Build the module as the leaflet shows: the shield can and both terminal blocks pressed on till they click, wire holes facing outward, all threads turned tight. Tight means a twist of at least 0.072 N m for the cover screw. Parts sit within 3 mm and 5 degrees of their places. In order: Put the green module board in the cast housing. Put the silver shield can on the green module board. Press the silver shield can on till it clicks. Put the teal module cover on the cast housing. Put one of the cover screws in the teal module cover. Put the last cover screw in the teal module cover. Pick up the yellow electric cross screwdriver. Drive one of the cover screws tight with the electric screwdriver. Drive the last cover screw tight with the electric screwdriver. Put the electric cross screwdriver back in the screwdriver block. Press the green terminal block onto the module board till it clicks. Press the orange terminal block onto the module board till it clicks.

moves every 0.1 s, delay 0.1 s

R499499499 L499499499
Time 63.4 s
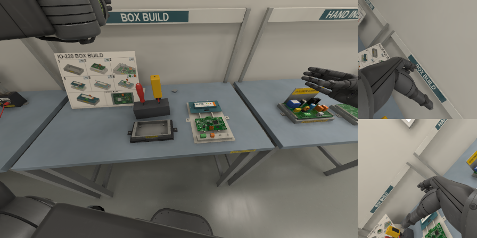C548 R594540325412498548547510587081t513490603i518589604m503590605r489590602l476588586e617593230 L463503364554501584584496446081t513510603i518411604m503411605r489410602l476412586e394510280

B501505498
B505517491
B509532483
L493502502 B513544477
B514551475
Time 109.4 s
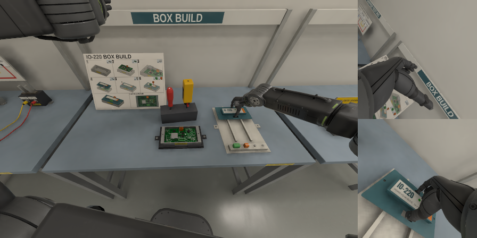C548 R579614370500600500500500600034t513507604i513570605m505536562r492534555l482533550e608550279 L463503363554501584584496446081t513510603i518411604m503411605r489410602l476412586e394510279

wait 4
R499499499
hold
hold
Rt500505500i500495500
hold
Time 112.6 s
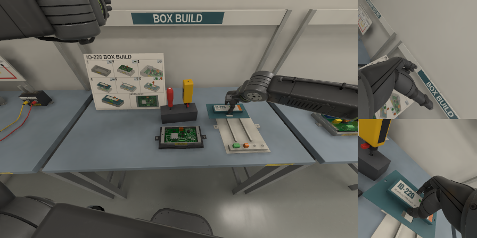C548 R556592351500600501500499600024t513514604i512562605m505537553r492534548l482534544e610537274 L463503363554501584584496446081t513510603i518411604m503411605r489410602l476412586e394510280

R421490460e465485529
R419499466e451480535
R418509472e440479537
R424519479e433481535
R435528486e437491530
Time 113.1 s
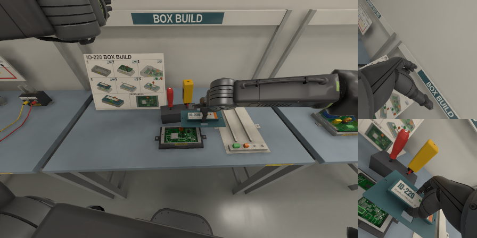C548 R524591338500600500500500600024t513514604i512562605m505538552r491535547l482535543e596530286 L463503363554501584584496446081t513510603i518411604m503411605r489410602l476412586e394510280

R451532493
R468532498
R482525500
R492515500
hold
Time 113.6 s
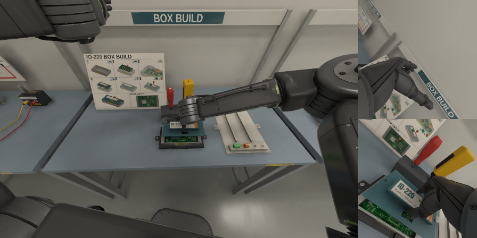C548 R507603336500600500500500600024t513514604i512562605m505538552r491535547l482535543e577531296 L463503363554501584584496446081t513510603i518411604m503411605r489410602l476412586e395510279

hold
hold
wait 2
Rt500522495r500501499
R502499499
hold
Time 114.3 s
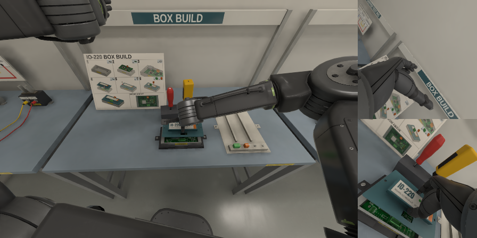C548 R506604336500600500500500600024t513514604i512562605m505538552r491535547l482535543e576532296 L463503363554501584584496446081t513510603i518411604m503411605r489410602l476412586e394510279

hold
hold
R499503496501500499500
R496507493502500498500
R495511490503500498500
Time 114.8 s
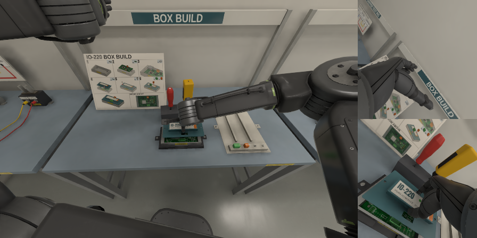C548 R506604336500600500500500600024t512514604i512562605m505538552r491536547l482535543e576532296 L463503363554501584584496446081t513510603i518411604m503411605r489410602l476412586e394510279

R494511490503500498500
R496510492
R499508495
R501505496
R501503496499500500500
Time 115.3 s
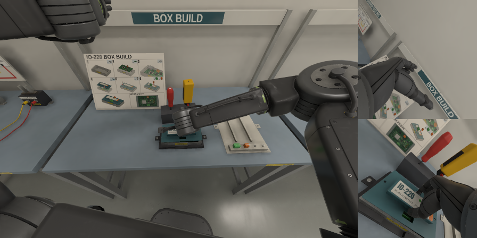C548 R504609333503600503500497600024t512514604i512562605m505538552r491536547l482535543e573535298 L463503363554501584584496446081t513510603i518411604m503411605r489410602l476412586e395510279

R500501497497500500500
R499501498495500500500e498497500
R498500500e495499501
R498500500e495500501
R499501500499500502500e500501500
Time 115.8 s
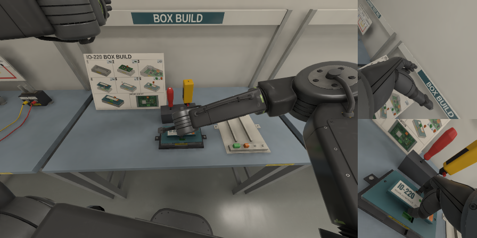C548 R504610333503600499500501600024t512514604i512562605m505538552r491536547l482535543e572535298 L463503363554501584584496446081t513510603i518411604m503411605r489410602l476412586e394510279

R501502499500500503500e503505500
R502502499500500504500e508505499
R502502499500500504500e509505499
R502502499
R501501499500500502500
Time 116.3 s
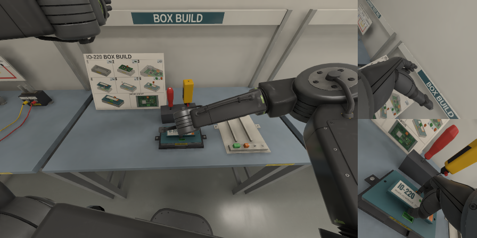C548 R504611333499600498500502600024t511514604i512562605m505538552r491536547l482535543e573536298 L463503363554501584584496446081t513510603i518411604m503411605r489410602l476412586e394510279

R501500499
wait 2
Rt502519496i503483496
Rt501512499i502492500m500499502r500500501
Rt501498502i500507502m500499504r500500502l500500501
Rt501485501i500521500m500500506r500499503l501499503
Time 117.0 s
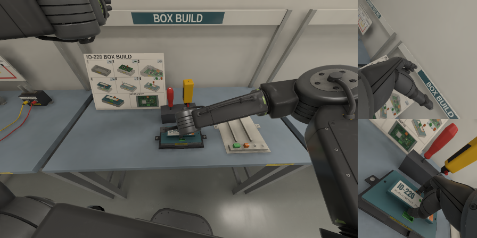C548 R504611333497600498500502600025t512513604i512563606m505538553r491536547l482535543e574536298 L463503363554501584584496446081t513510603i518411604m503411605r489410602l476412586e394510280

Rt500478499i500524498m500499507r500499505l501498504
Rt501480498i501518497m500499506r500499503l500499503
Ri501508498
Rr500500502l500500501
Rl500500501
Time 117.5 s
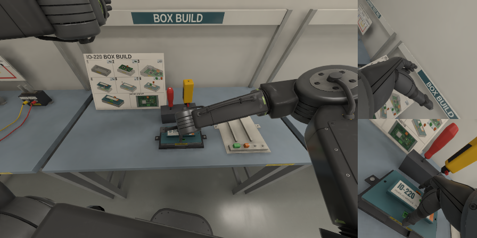C548 R504611333497600498500502600059t513491604i513589604m505536562r492534552l482533547e574537298 L463503363554501584584496446081t513510603i518411604m503411605r489410602l476412586e395510279

Rt500499500l500500501
R501494499t500508500i500495502r500499503l501500502
R501484499t500512496i500490498
R507476502501500500500t500512494i500489496
R520473506504499501500i500489489
R535476511508499502500i500489488e535487484
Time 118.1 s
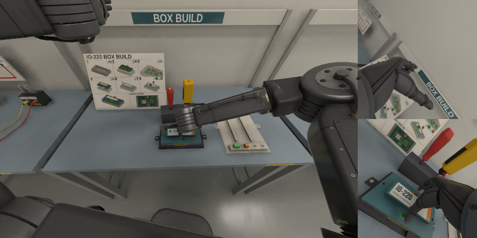C548 R504608333497600499500501600042t512503602i513578603m505536562r492533556l482533550e575534297 L463503363554501584584496446081t513510603i518411604m503411605r489410602l476412586e395510279

R547481513512498503500i500490491e548492478
R555487514516498503500t499496490i501490496e553499474
R559491512519498503500t499500488i501490499e556507470
R560494509520498501500t500508491i501489500e555512467
R561497506519498499500t500511494i500495500e553516464
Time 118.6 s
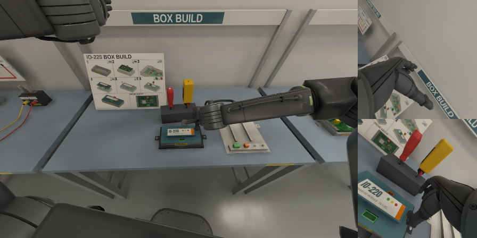C548 R522600339494599516498484599031t513506596i514562591m505536562r492533556l482533550e593532288 L463503363554501584584496446081t513510603i518411604m503411605r489410602l476412586e394510279

R561499502517498497500t501510497i501496500e549515461
R561501499513498496500t501510499i500498500e545514458
R561502495509498495500t500504500i500499500e542516454
R560503491504498494500t500501499i501495498m500500499r500500498l500500499e539517451
R560504487500499494500t500501500i500499500m500500501r500500499l500500501e537516447
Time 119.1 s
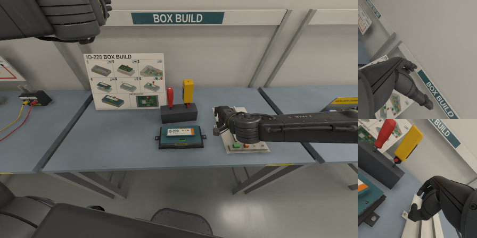C548 R547600341497593537493463593013t514520591i515555591m505536562r492533556l482533550e613538272 L463503363554501584584496446081t513510603i518411604m503411605r489410602l476412586e394510280

R559504484495498494500t501503500e531515446
R558505481491498495500t501504500m500500501r500500501l500500501e527515444
R556505479488498496500t500502499i500498499e522512446
R555507476487498498500t500506498i501494498m500500498r500501498l500500498e517512448
R554508474486498500500t500501500i500501500m500500499r500501500l500500499e514511448
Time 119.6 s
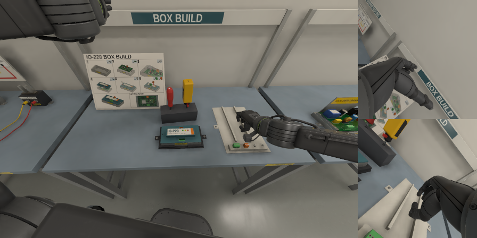C548 R571602334503595530488470595009t515523590i515553591m505536563r492533555l482533550e625544249 L463503364554501584584496446081t513510603i518411604m503411605r489410602l476412586e394510280

R552509472486498502500e510514451
R549511471487498502500m500500501r500500501l500500501
R543512474490499502500
R535514478493499502500
R524511484
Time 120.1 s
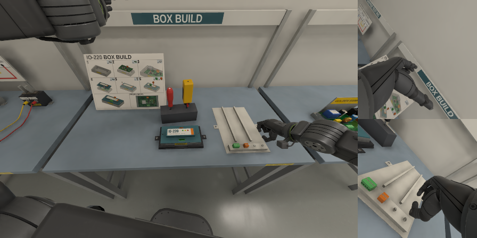C548 R592606322500599513486488598008t515524590i515554591m506536562r492534555l482533550e629550229 L463503364554501584584496446081t513510603i518411604m503411605r489410602l476412586e394510280

R513507490
hold
R500500498499500500500
hold
hold
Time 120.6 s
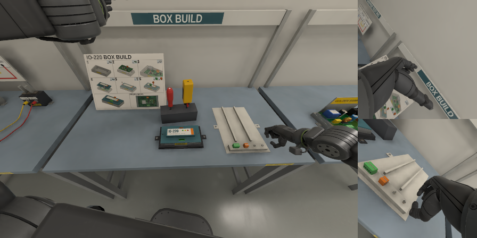C548 R598610318498600509486491599009t515524590i515554591m506536562r492534555l482533550e629552223 L463503364554501584584496446081t513510603i518411604m503411605r489410602l476412586e394510280

hold
hold
hold
R499500499
R498500499
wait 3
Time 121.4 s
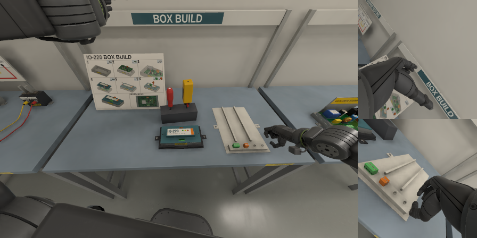C548 R597610318498600509486491599009t515524590i515554591m506536562r492534555l482533550e629552224 L463503364554501584584496446081t513510603i518411604m503411605r489410602l476412586e394510280

R495510498
R491521498
R491526498
R494523498
R498516498
R499510499
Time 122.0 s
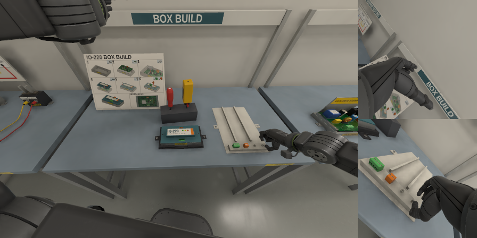C548 R595617318498600508486491599009t515524590i515554591m506536562r492534555l482533550e629552226 L463503364554501584584496446081t513510603i518411604m503411605r489410602l476412586e394510280

R500505499
hold
hold
hold
Rt500502500i500498500
Rt500505500i500496500
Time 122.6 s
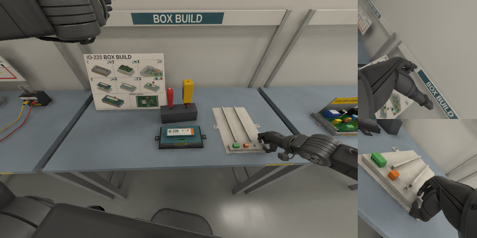C548 R595619318498600509486491599009t515524590i515554591m506536562r492534555l482533550e629553227 L463503364554501584584496446081t513510603i518411604m503411605r489410602l476412586e394510280

hold
Ri501496500
Ri501496500
Ri500496500
Rt500496500i500496500
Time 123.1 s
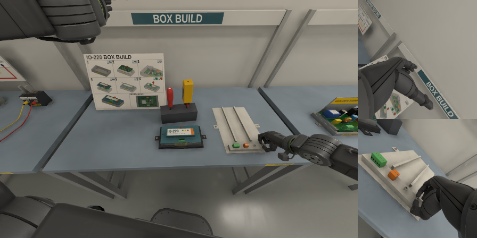C548 R595619318498600509486491599001t515529590i516549591m506536562r492534555l482533550e629553227 L463503364554501584584496446081t513510603i518411604m503411605r489410602l476412586e394510280

Rt500500499i500499499m500500499l501500499
Rm500500498r500500499
R499498499t500503500r500500498l500500498
R499497499i500499500m500500498
R499495499t500501500r500500498
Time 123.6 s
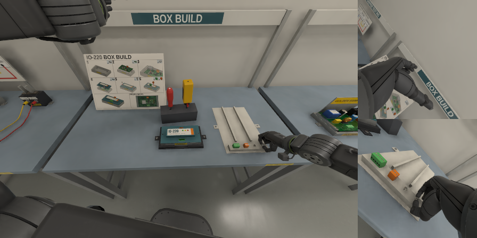C548 R595619318498600509486491599001t515528590i516548591m506536561r492534554l482533549e629553227 L463503364554501584584496446081t513510603i518411604m503411605r489410602l476412586e394510280

R500495499
Rt500501499
Rm500500499
hold
hold
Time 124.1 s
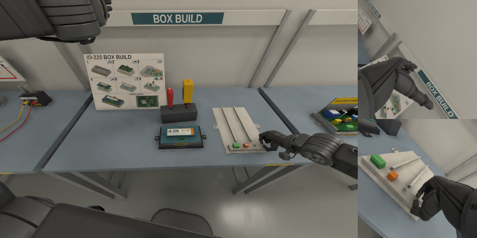C548 R595618318498600509486491599001t514528590i515547591m506536559r492534553l482533548e629553226 L463503364554501584584496446081t513510603i518411604m503411605r489410602l476412586e394510280

R499501499
R499503499
R499504499
hold
hold
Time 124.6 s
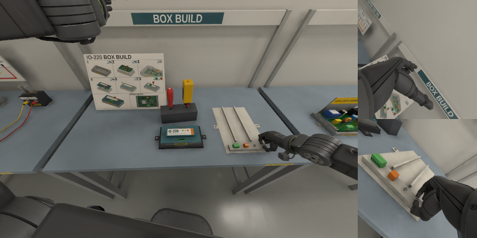C548 R595619318498600509486491599001t514528590i515547591m506536559r492534553l482533548e629553227 L463503364554501584584496446081t513510603i518411604m503411605r489410602l476412586e394510280

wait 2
Rt500501500
Rt500499500i500499500
Ri500501500
Rt500498500i500502500
Rt500498500i500503500
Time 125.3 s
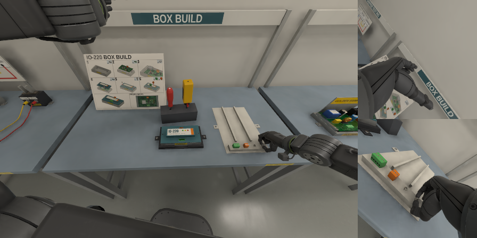C548 R595619318498600509486491599002t514527590i515547591m506536559r492534553l482533548e629553227 L463503364554501584584496446081t513510603i518411604m503411605r489410602l476412586e394510280

Rt500497500i499504500
Rt500498500i499505500m500500502r500500501l500500501
Rr500500502
Rm500500503
Rr500500502l501500501
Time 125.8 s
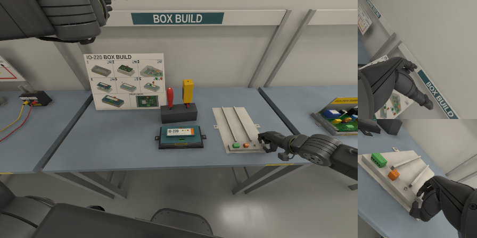C548 R595619318498600509486491599008t514525590i515553591m506536560r492534553l482533549e629553227 L463503364554501584584496446081t513510603i518411604m503411605r489410602l476412586e394510280

R500496499
R500491499
R502482500
R506471501
R508470501
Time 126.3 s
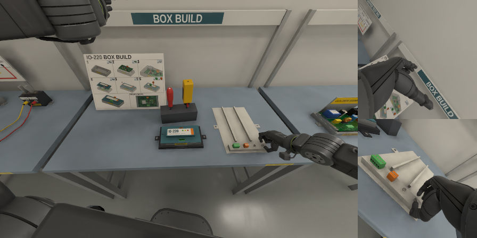C548 R595617318498600508486491599008t514525590i515554591m506536562r492534555l482533550e629553226 L463503364554501584584496446081t513510603i518411604m503411605r489410602l476412586e394510280

R506478500
hold
hold
hold
hold
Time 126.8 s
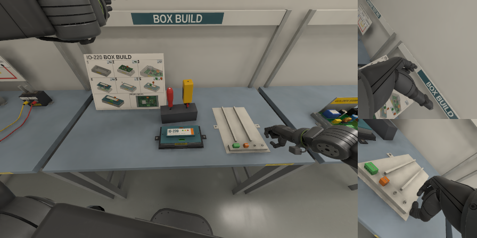C548 R597609318498600509486491599008t514525590i515554591m506536562r492534555l482533550e629552223 L463503364554501584584496446081t513510603i518411604m503411605r489410602l476412586e394510280

R495511498
R491522498
R490527498
R494524498
R497516498
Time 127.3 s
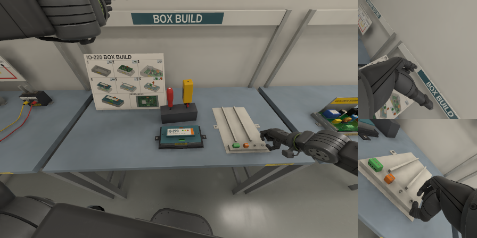C548 R595616318498600508486491599008t514525590i515554591m506536562r492534555l482533550e629552225 L463503364554501584584496446081t513510603i518411604m503411605r489410602l476412586e394510280

R499510499
hold
hold
hold
R500500499
hold
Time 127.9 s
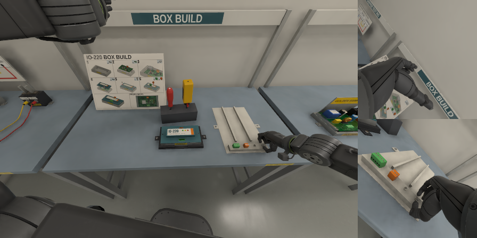C548 R595619318498600509486491599008t514525590i515554591m506536562r492534555l482533550e629553227 L463503364554501584584496446081t513510603i518411604m503411605r489410602l476412586e394510280

hold
Rt500504500i500495500
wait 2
Rt500502500i500495500
Ri500495500
Rt500502500
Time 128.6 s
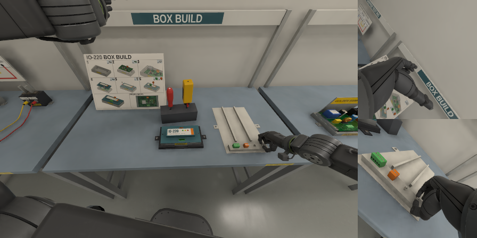C548 R595620318498600509486491599002t514528590i515549592m506536562r492534555l482533550e629553227 L463503364554501584584496446081t513510603i518411604m503411605r489410602l476412586e394510280

Rt500500499i500499499
Rm500500499r500500498l500500499
R499499499m500500498
R499497499t501502500i501498499r500500498l500500498
R499496499m500500498
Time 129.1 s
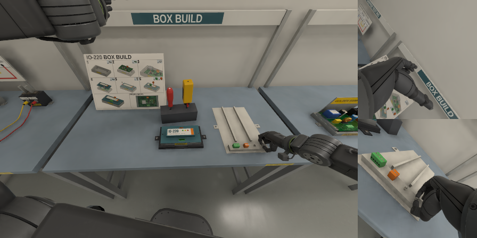C548 R595620318498600509486491599002t514528590i515547592m506536561r492534554l482533549e629553227 L463503364554501584584496446081t513510603i518411604m503411605r489410602l476412586e394510280

R500495499r500500499
R500495499i500498500
hold
hold
hold
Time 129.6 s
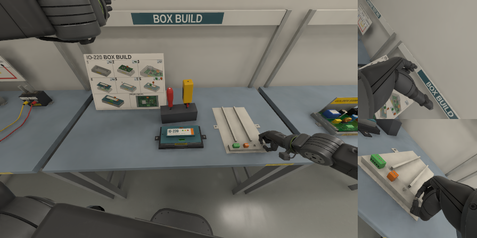C548 R595618318498600508486491599001t515528590i516547592m506536559r492534553l482533548e629553226 L463503364554501584584496446081t513510603i518411604m503411605r489410602l476412586e394510280

hold
R499495499
R499491499
R499485499
R497480500
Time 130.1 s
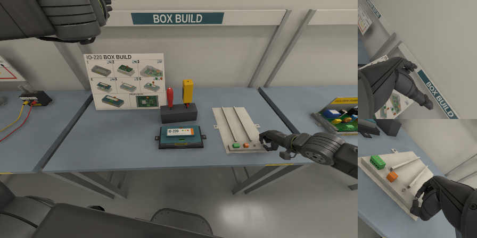C548 R595617318498600509486491599001t515528590i516547592m506536559r492534553l482533548e629553226 L463503364554501584584496446081t513510603i518411604m503411605r489410602l476412586e394510280

R488475501
R474471503
R455470505
R439471507
R428475508e491481556
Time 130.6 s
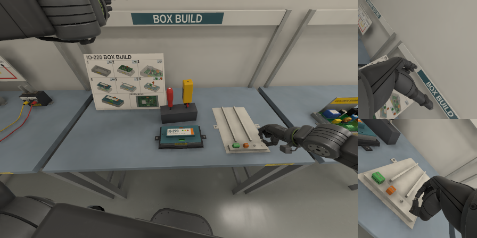C548 R588607319498600509486491599001t515528590i516547592m506536559r492534553l482533548e629551228 L463503364554501584584496446081t513510603i518411604m503411605r489410602l476412586e394510280

R422479508e485477566
R420483508
R419487508
R419490508
R418492509e450486577
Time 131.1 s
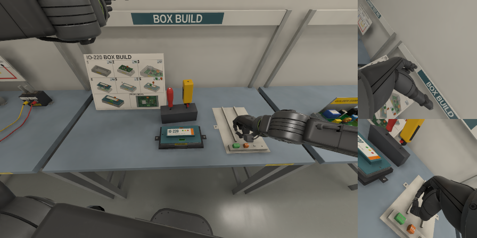C548 R558599323499600508486492599001t515528590i516547592m506536559r492534553l482533548e623543254 L463503364554501584584496446081t513510603i518411604m503411605r489410602l476412586e394510280

R418494509e442488573
R417497509e435491568
R417500508e427486560
R417502507e419478551
R419505508e416478542
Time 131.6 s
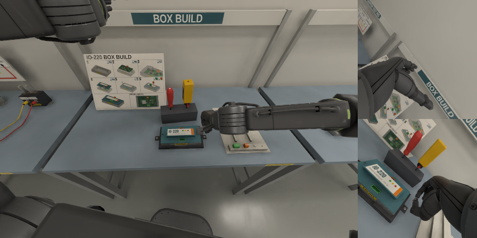C548 R525597328499600508486492599001t515528590i516547592m506536559r492534553l482533548e601538284 L463503363554501584584496446081t513510603i518411604m503411605r489410602l476412586e394510280

R421508508e417490534
R427513507e425504527
R435517506e434514520
R449520505
R463521504
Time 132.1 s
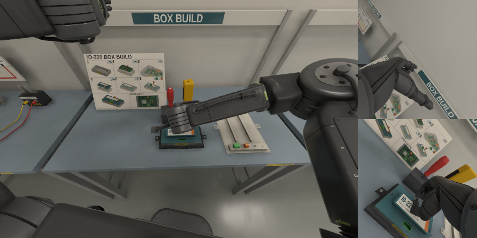C548 R494601332499600508486492599001t515528590i516547592m506536559r492534553l482533548e569534299 L463503363554501584584496446081t513510603i518411604m503411605r489410602l476412586e395510279

R479521502
R490520501
R497517499
R500513499
R501508499
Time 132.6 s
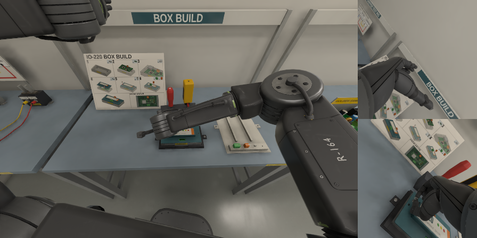C548 R483609334499600508486492599001t515528590i516547592m506536559r492534553l482533548e559541302 L463503363554501584584496446081t513510603i518411604m503411605r489410602l476412586e395510279

hold
hold
hold
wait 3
R503500499
hold
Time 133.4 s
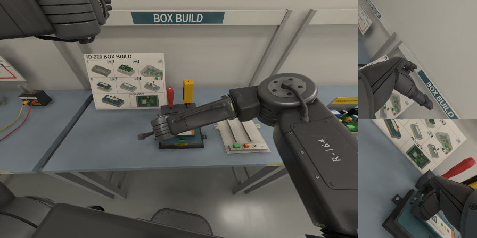C548 R483612334499600509486491599001t515528590i516547592m506536559r492534553l482533548e559542302 L463503363554501584584496446081t513510603i518411604m503411605r489410602l476412586e395510279

hold
hold
hold
R501501498
R501502497500499500500
R501504497
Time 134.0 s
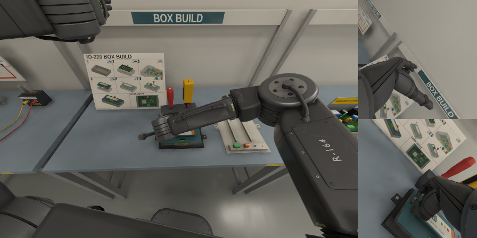C548 R484612334499600509486491599001t515528590i516547592m506536559r492534553l482533548e559542302 L463503363554501584584496446081t513510603i518411604m503411605r489410602l476412586e395510279

R501504498
R501504499
hold
R501502499
hold
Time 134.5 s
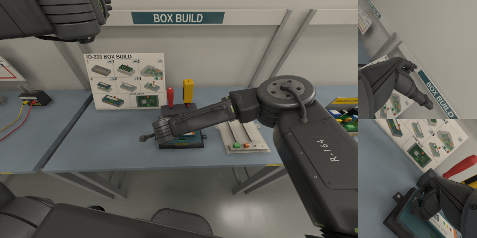C548 R484614333499600508485492599001t515528590i516547592m506536559r492534553l482533548e559544302 L463503363554501584584496446081t513510603i518411604m503411605r489410602l476412586e395510279

R501500499
hold
hold
R501501499
R501502499
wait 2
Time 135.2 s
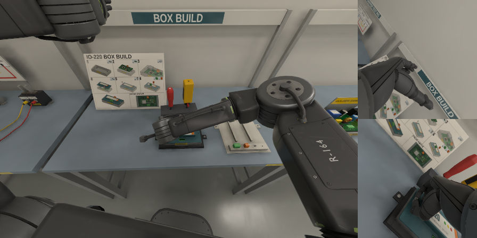C548 R484614333499600508485491599001t515528590i516547592m506536559r492534553l482533548e559544302 L463503363554501584584496446081t513510603i518411604m503411605r489410602l476412586e395510279

hold
hold
Ri500499499
Rt501500500i500499500
Rt500499500i500501500
Rt500498500i500502500
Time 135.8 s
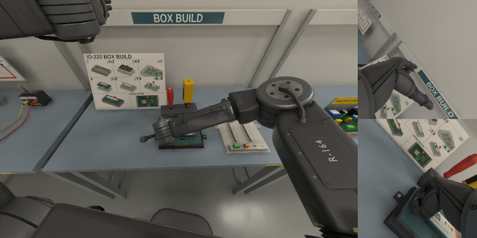C548 R484615333499600508485491599001t515528591i516547592m506536559r492534553l482533548e559544302 L463503363554501584584496446081t513510603i518411604m503411605r489410602l476412586e395510279

Rt500497500i500503500
Rt500497500i500503500
Rt499497500i499506500m500500501r500500501l500500501
Rt499499500i499505499m500500502r500500502
Rm500500503
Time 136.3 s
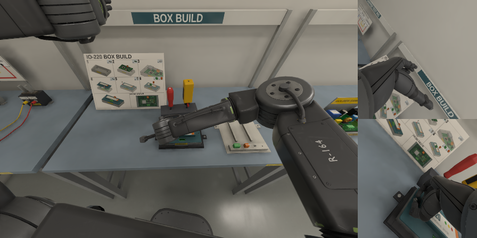C548 R484615333499600508485491599008t515524591i515552592m506536560r492534553l482533548e559544302 L463503363554501584584496446081t513510603i518411604m503411605r489410602l476412586e395510279

Rr500500502l500500502
R500494499e498492499
R501484499e500486498
R502470501
R505457505502499501500
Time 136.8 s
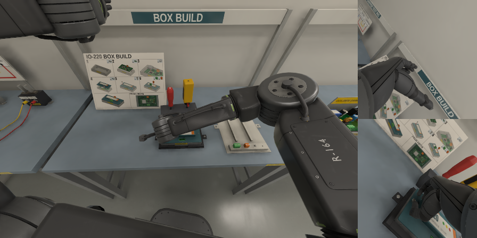C548 R484612333499600508485491599009t514524591i515555591m506536562r492534555l482533550e559542302 L463503363554501584584496446081t513510603i518411604m503411605r489410602l476412586e395510279

R509444510504499502500
R514432513507498504500e526465489
R521424514509498505500e532463485
R527419514511498506500e539462480
R534420512512498505500e545466476
